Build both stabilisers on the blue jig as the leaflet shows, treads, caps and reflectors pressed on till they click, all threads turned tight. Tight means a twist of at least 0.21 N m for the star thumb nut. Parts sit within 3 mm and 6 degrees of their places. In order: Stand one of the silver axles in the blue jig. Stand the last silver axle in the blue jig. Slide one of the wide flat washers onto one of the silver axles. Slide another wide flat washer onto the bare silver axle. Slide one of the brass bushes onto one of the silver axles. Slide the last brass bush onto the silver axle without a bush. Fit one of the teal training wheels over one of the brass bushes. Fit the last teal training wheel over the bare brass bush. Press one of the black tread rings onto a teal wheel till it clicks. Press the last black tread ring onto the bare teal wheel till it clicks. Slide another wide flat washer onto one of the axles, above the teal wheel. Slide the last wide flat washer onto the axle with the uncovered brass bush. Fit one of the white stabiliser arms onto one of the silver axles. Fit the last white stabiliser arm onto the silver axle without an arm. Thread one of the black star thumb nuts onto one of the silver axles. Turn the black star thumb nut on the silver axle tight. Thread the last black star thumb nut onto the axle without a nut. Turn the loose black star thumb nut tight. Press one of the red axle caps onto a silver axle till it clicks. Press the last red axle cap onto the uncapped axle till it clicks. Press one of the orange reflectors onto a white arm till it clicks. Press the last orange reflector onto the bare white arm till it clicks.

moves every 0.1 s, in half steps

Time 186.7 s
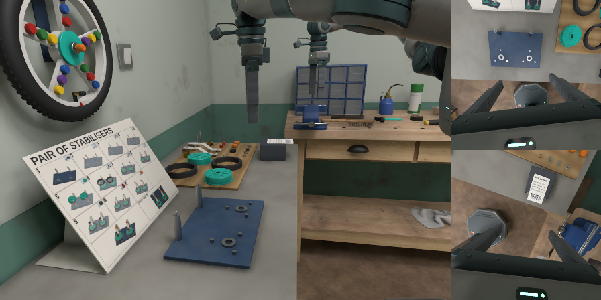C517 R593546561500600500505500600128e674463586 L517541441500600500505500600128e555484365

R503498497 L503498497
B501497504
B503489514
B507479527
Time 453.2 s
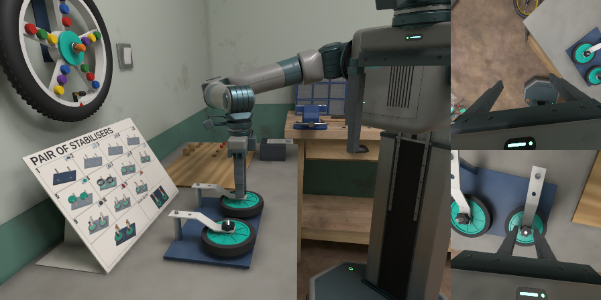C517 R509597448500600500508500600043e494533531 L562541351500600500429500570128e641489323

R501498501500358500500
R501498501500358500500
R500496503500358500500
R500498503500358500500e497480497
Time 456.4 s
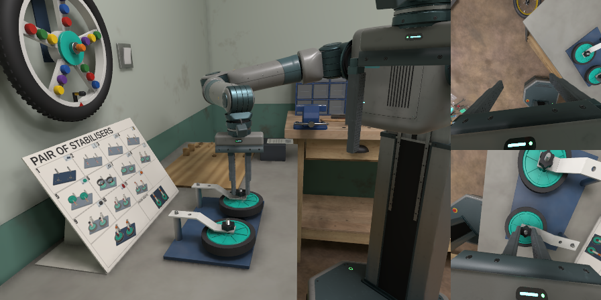C517 R508597447500600500401500511028e493528531 L562541351500600500429500570128e641489323

R503500503501644499500
R503500503501642499500
R503500503500642500500e503518500
R503500503499642499500
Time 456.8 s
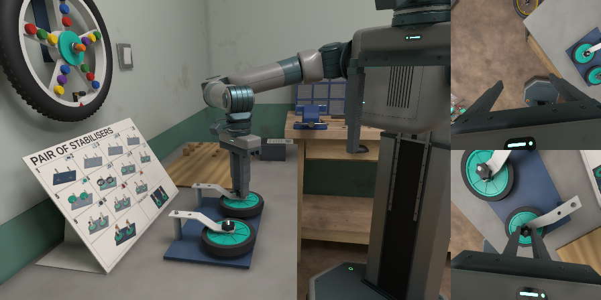C517 R508597448499600500443499582028e494532531 L562541351500600500429500570128e641489323

R503500503499644499500
R503500503499644499500
R503500503499644499500e506520497
R504500501499642499500
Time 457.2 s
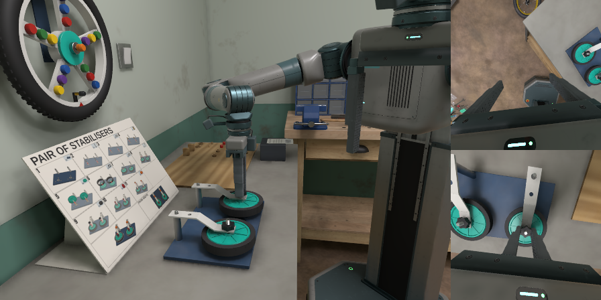C517 R508597448499600500534500594028e494535531 L562541351500600500429500570128e641489323

R503500500499626499500
R503498500500598500500
R503498500500564500500
hold
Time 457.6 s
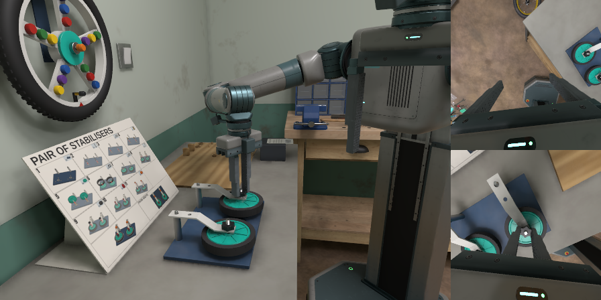C517 R508597448499600500577500564028e495538531 L562541351500600500429500570128e641489323

R501498501499512499500
R501498501499504499500
hold
hold
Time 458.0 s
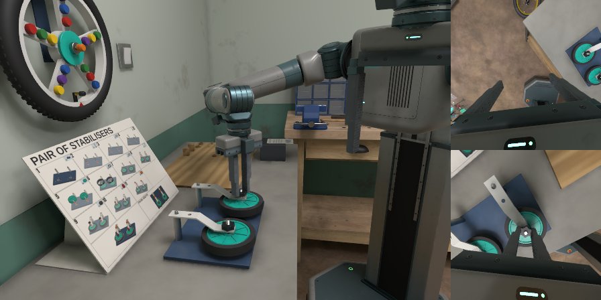C517 R508597448500600500580500560028e495538531 L562541351500600500429500570128e641489323

R503498500500500500514
hold
hold
R500498503500470500500
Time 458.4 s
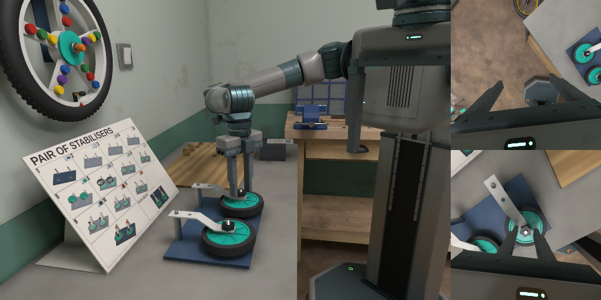C517 R509597448500600500580500560042e495538531 L562541351500600500429500570128e641489323

R500498503500424500500e494482503
R500498503500386500500
R501498501500366500500
R501500501500360500500
